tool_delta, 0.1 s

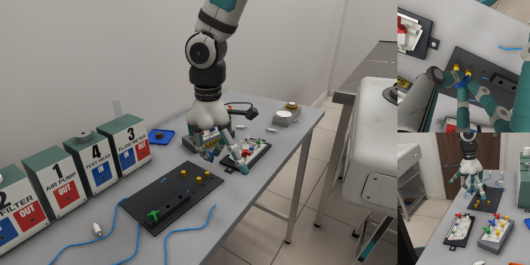R 11 350 523, 0 100 1, -95 0 -31, 9, tips 0 -15 146, 113 -37 129, 8 8 148, -8 9 148, -113 -37 129. Camera 452, -2 49 87, 100 5 0

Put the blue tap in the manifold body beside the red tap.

R490479499501500555491t500504498i500500500m493495496r507495496l501501501
